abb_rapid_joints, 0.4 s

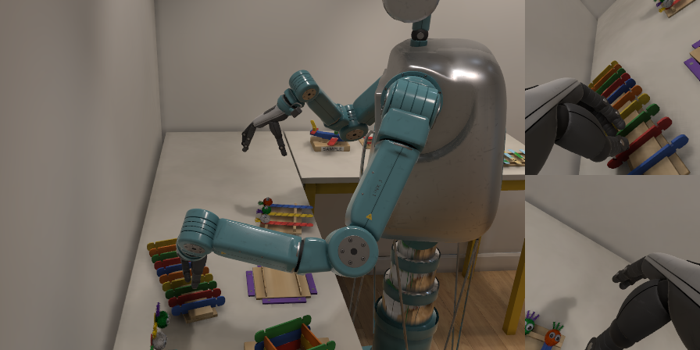R joints 40 23 -42 126 15 -107 49, 457 -122 952, 0 0 -100, 100 0 0, 96, tips 15 -12 123, 21 106 124, 4 106 125. L joints 17 36 9 84 70 -81 -62, 468 384 830, 5 -7 -100, -62 78 -8, 9, tips 15 -35 125, 23 -59 126, 6 -59 125. Torso joints 319. Base. Camera 56 1287 1508, 25 -88 -40, -96 -28 2
T_ROB_R: MoveAbsJ [40.1,22.7,-41.6,125.6,15.0,-107.0,49.0], vmax, fine, tool0;
T_ROB_R: g_MoveTo 96.0;
T_ROB_R: Set_thumb [15.0,-12.0,123.1];
T_ROB_R: Set_index [21.2,105.6,124.3];
T_ROB_R: Set_middle [4.0,106.3,125.3];
T_ROB_L: MoveAbsJ [17.5,35.8,9.0,84.2,70.1,-80.9,-61.8], vmax, fine, tool0;
T_ROB_L: g_MoveTo 9.0;
T_ROB_L: Set_thumb [15.2,-34.9,124.5];
T_ROB_L: Set_index [23.5,-59.1,125.5];
T_ROB_L: Set_middle [6.2,-58.7,125.1];
Set_torso [319.2];
Set_base [0.0,0.0,0.0];

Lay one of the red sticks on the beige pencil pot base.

T_ROB_L: MoveAbsJ [17.4,34.0,9.2,81.5,68.9,-80.0,-65.1], vmax, fine, tool0;
T_ROB_L: g_MoveTo 9.1;
T_ROB_L: Set_thumb [15.4,-35.2,124.7];
T_ROB_L: Set_index [23.8,-58.6,126.0];
T_ROB_L: Set_middle [6.1,-59.1,125.7];
